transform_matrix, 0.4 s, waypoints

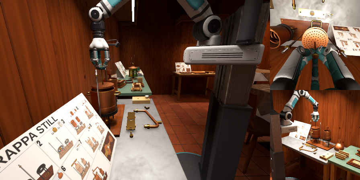R 602 252 371, 0 0 -100, 48 88 0, 12, tips 0 -14 146, 15 -5 147, 9 12 146, -8 11 147, -13 -4 146. Base. Camera 189 844 425, 33 -91 -26, -94 -34 -2
matrix: -0.877 0.480 0.001 0.602 0.480 0.877 -0.002 0.252 -0.002 -0.001 -1.000 0.371; gripper: 0.012; thumb: 0.000 -0.014 0.146; index: 0.015 -0.005 0.147; middle: 0.009 0.012 0.146; ring: -0.008 0.011 0.147; little: -0.013 -0.004 0.146
base: 0.000 0.000 0.000

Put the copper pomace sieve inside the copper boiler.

matrix: -0.877 0.480 0.000 0.603 0.480 0.877 0.016 0.252 0.007 0.015 -1.000 0.277; gripper: 0.023; thumb: 0.000 0.011 0.128; index: -0.021 0.010 0.115; middle: -0.012 -0.020 0.114; ring: 0.017 -0.018 0.116; little: 0.020 0.006 0.117
